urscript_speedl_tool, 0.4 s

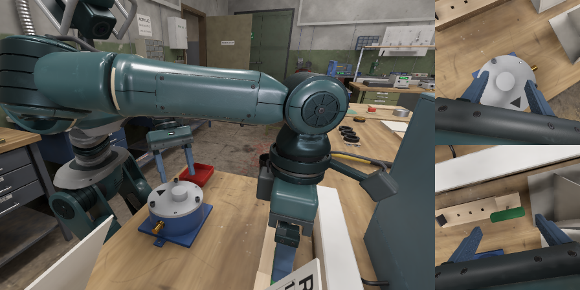R 100 256 222, 1 100 -1, -35 -1 -94, 96. L -103 288 459, 22 89 -40, -88 0 -48, 66. Base. Camera 443, 0 40 91, 100 0 0

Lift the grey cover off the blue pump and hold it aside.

speedl(in_tool([0.000, 0.000, 0.000, 0.00, 0.00, 0.00]), a=5) # right
rq_move(31) # right
speedl(in_tool([0.001, 0.001, 0.004, 0.00, 0.00, 0.00]), a=5) # left
rq_move(103) # left
set_base([0.000, 0.000, 0.000])
